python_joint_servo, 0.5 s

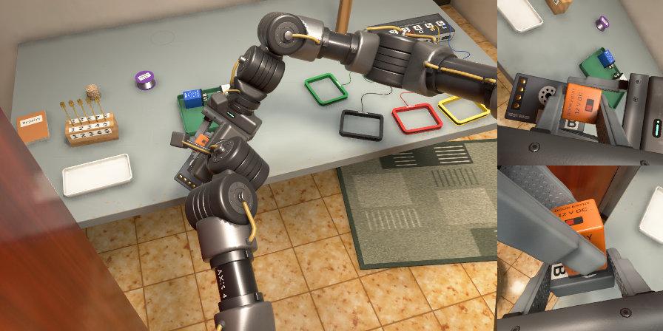R joints 62 35 -45 76 -74 -9 -151, 664 -214 134, 33 56 -76, 94 -16 29, 65. L joints 59 -10 -53 70 -36 -53 -83, 664 -195 182, 62 -51 -59, -28 -85 45, 34. Torso joints 736. Camera 348 276 828, 26 -56 -79, -92 -39 -2
right.servo_j([1.074, 0.614, -0.788, 1.334, -1.293, -0.152, -2.641])
right.gripper.move(0.065)
left.servo_j([1.023, -0.173, -0.923, 1.219, -0.636, -0.923, -1.441])
left.gripper.move(0.034)
torso.move(0.736)

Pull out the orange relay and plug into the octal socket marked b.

right.servo_j([1.074, 0.615, -0.785, 1.340, -1.294, -0.148, -2.640])
right.gripper.move(0.055)
left.servo_j([1.012, -0.168, -1.021, 1.195, -0.490, -0.878, -1.480])
left.gripper.move(0.000)
